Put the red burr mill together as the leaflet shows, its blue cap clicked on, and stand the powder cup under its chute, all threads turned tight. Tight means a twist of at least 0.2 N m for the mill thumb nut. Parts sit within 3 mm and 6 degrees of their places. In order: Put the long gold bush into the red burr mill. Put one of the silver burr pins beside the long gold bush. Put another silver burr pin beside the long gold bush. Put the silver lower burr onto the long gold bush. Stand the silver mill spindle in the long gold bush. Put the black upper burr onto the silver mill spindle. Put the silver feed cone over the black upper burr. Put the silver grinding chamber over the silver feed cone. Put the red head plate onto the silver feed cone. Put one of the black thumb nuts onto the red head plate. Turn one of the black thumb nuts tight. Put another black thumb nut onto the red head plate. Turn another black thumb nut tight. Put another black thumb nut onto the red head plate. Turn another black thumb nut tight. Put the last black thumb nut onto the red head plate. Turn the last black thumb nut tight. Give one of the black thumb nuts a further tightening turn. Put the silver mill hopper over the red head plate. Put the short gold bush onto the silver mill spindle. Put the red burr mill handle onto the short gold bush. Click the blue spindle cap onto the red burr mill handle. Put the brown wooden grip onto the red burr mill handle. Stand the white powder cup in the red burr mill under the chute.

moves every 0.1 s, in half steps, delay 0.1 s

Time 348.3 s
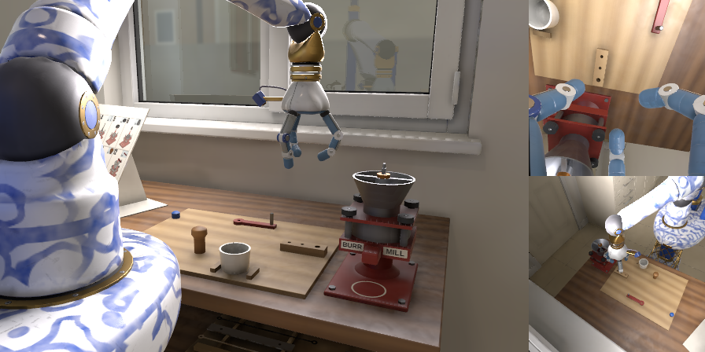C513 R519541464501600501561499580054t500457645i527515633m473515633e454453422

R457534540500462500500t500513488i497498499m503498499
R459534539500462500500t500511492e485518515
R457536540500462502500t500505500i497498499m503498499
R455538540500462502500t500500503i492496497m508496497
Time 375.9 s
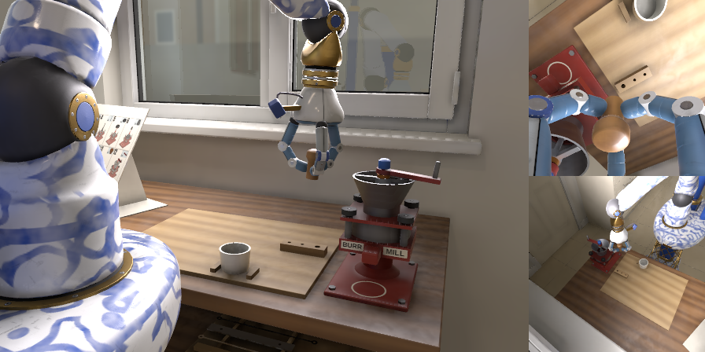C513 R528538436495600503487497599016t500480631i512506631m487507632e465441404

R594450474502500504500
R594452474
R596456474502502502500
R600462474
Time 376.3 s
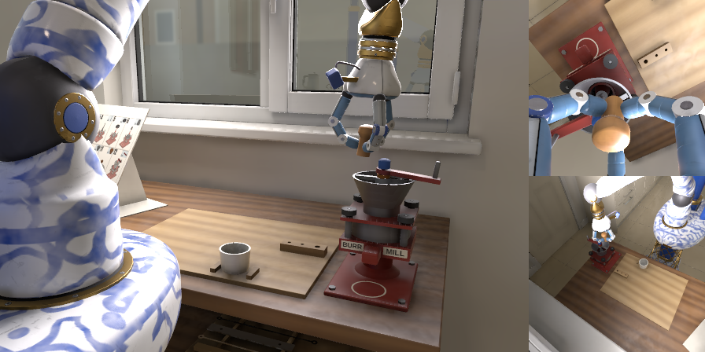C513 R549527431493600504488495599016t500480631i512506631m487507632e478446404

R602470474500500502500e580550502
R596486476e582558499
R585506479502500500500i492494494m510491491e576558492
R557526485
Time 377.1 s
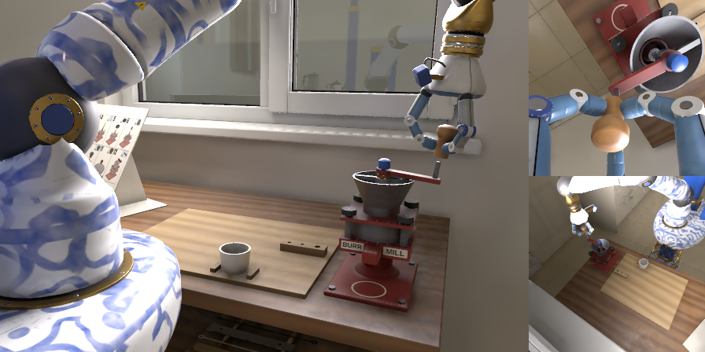C513 R573528424492600504488495599016t500480631i512505631m486506632e499461403

hold
R500502502
hold
R498504504
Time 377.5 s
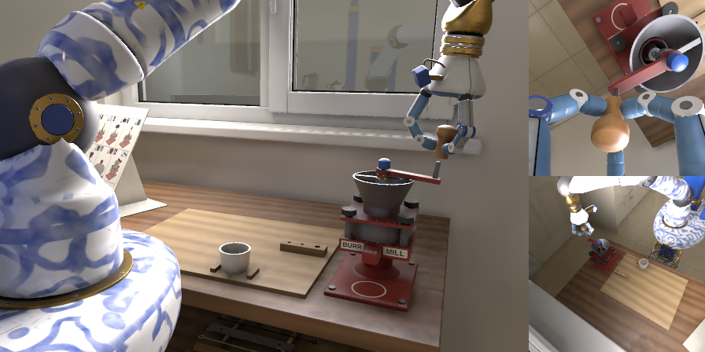C513 R573529425492600504488495599016t500480631i512505631m486506632e499461403

R496504504500500498500
R496506504
R498506502t500508496i493494495
R500510500498500500500
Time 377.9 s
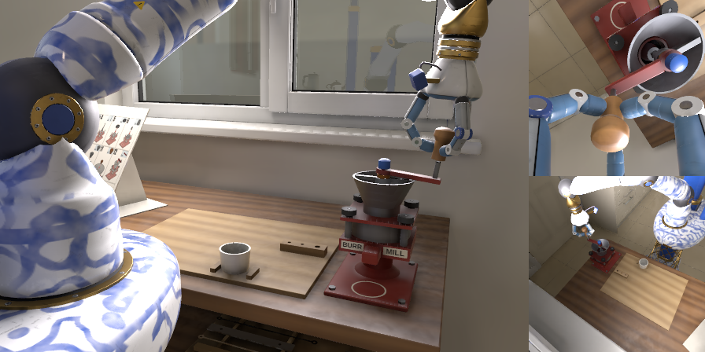C513 R572530425493600504488495599016t500479631i512505631m486506632e498461404

R500510500
R500510500
R500510500
R498510500
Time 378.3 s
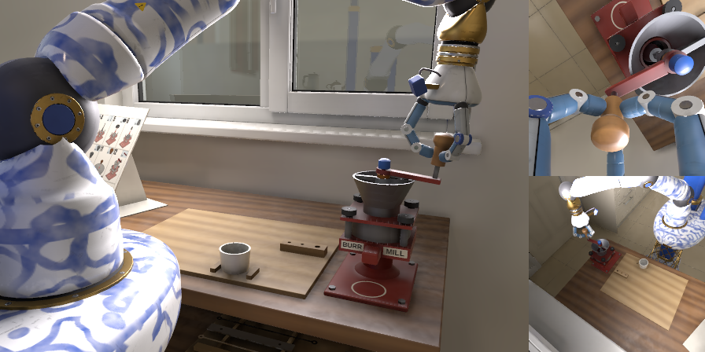C513 R572532425493600503488496599016t500479632i512505631m486506632e498462404

R498508500
R498508500
R500510500
R500510500
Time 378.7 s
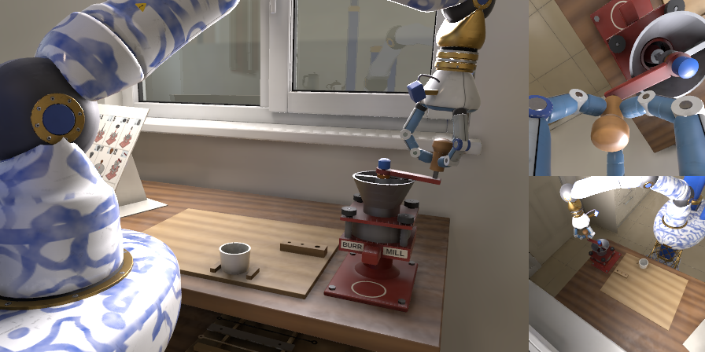C513 R572535425493600503488496599016t500479632i512505631m486506632e498462405

R498510500
R498510500
R500510500
R500508500
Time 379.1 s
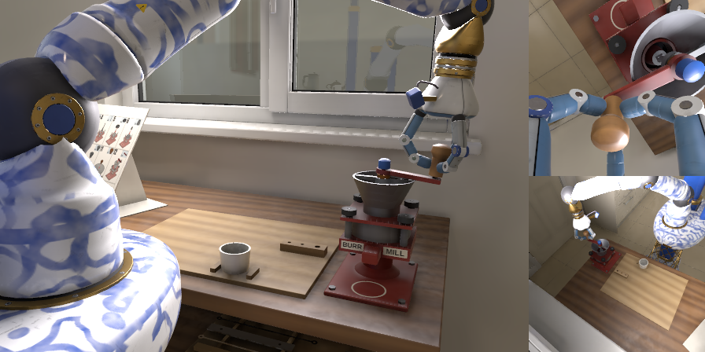C513 R572537426493600503488496599016t500479632i512505631m486506632e498462405

hold
Rt500505498i497497498m505496496
R500498500t500501500i499500500m501500500
R500496500t500499500i501500500m499500500
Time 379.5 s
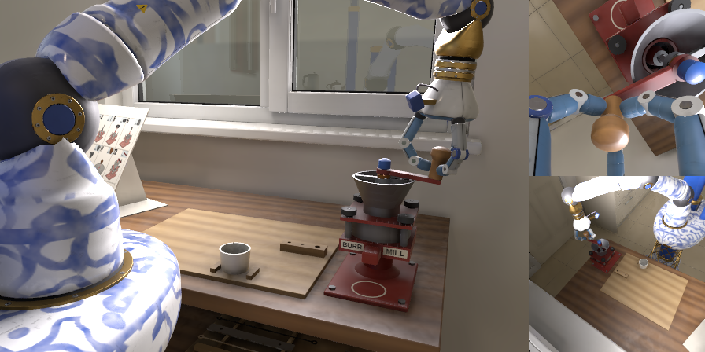C513 R572537426493600503488496599018t500479632i513506632m486506632e498462405

Rt500498500i501501500m498501500
Rt500497499i502501499
Rt500497499i503501499m498501499
Rt500492500i510506500m491506500
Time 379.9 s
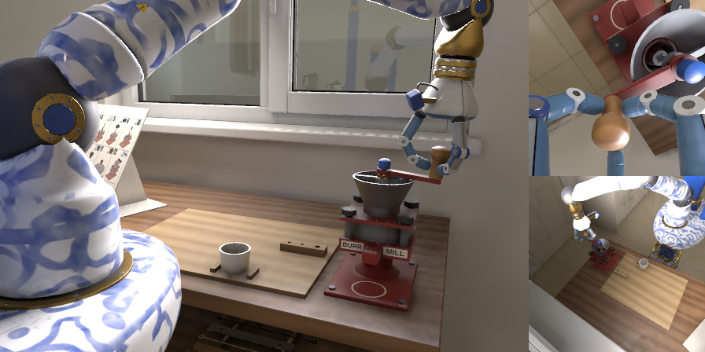C513 R572537426493600503488496599022t500476631i514507631m484507632e498462405

Rt500492502i511508501m490507501
Rt500496501
hold
Rm498502500
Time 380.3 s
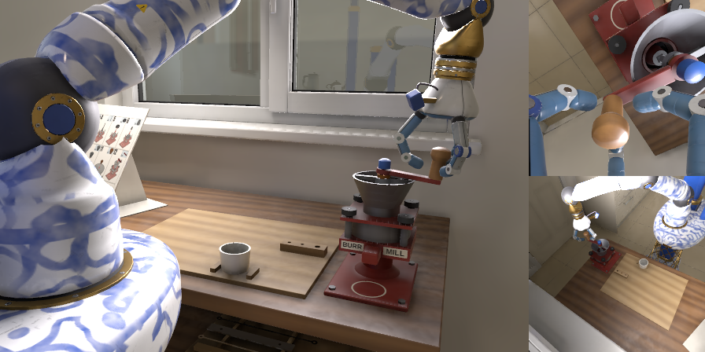C513 R572537426493600503488496599042t500470633i525514632m475513633e498462405

hold
R498488500m500501500
R496468500
R488448501
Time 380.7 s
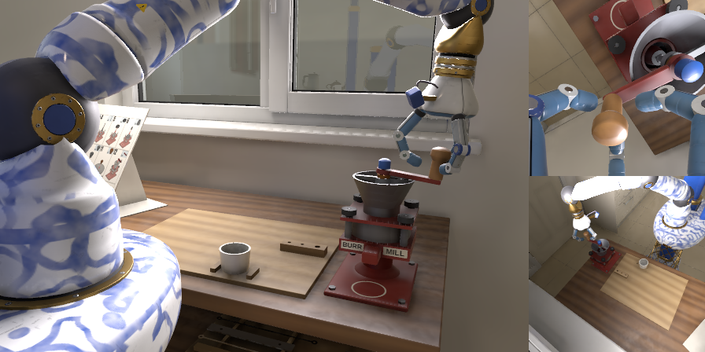C513 R571534426493600503488496599043t500470632i525514632m474515633e498461405

R474432502
R466436503
R466454501e468472501
R478478502
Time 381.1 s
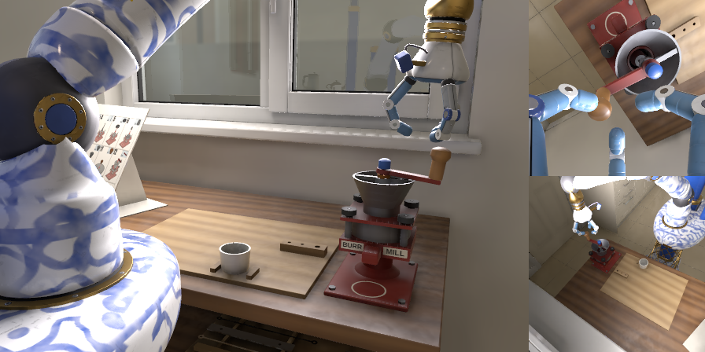C513 R565521426493600504488496599043t500470632i525514632m474515633e491454403

R490492501
hold
hold
hold
Rt500498502i502501502m498501502
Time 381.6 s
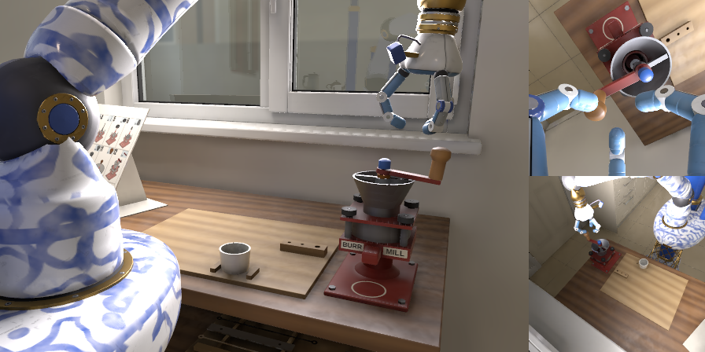C513 R564520426493600503488496599043t500470632i525514632m474515633e490453404

R500500500t500488510i512507510m489507510
Rt500474514i528516515m472516515
Rt500456512i537522512m463521512
Rt500462505i533519504m467519504
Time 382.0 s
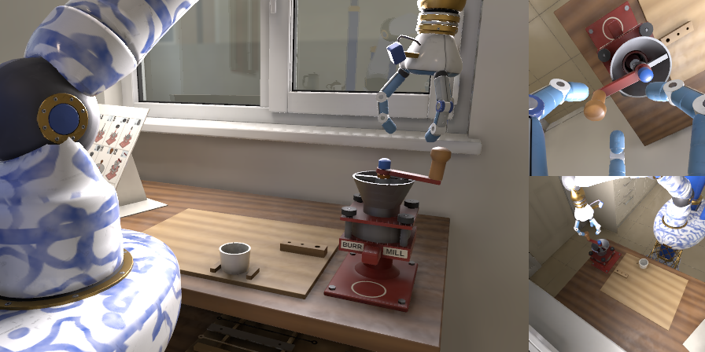C513 R564521426493600503488496599098t500444647i550529647m450529648e490453404

Rt500476500i521512499m479512499
Rt500489498
hold
hold
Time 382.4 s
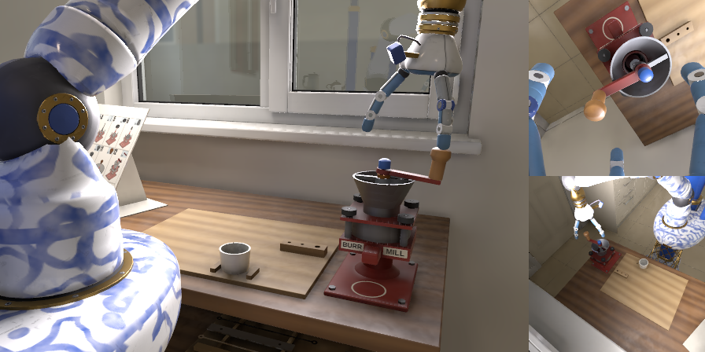C513 R564521426493600503488496599142t500418647i571541646m429541647e490453404

R496490500
R488482501
R468490503502498500500
R450508504502492500500t500504500i497499500m503499500
